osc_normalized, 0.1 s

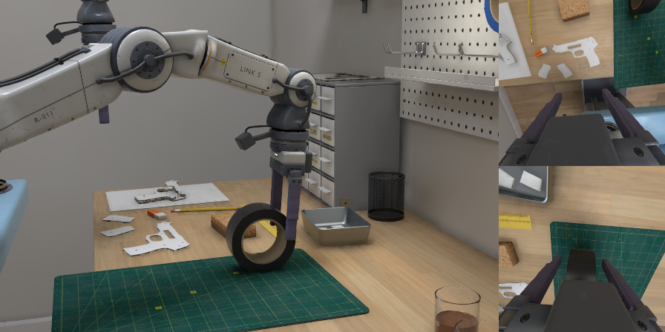R 811 24 78, -8 0 -100, 2 -100 0, 80. L 518 254 266, 0 0 -100, 0 -100 0, 80. Camera 505 -1028 409, 23 95 -20, 97 -23 -2

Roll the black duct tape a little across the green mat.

[-0.001, 0.000, 0.011, -0.002, -0.003, 0.001, -1.00, 0.000, 0.000, 0.000, 0.000, 0.000, 0.000, -1.00]
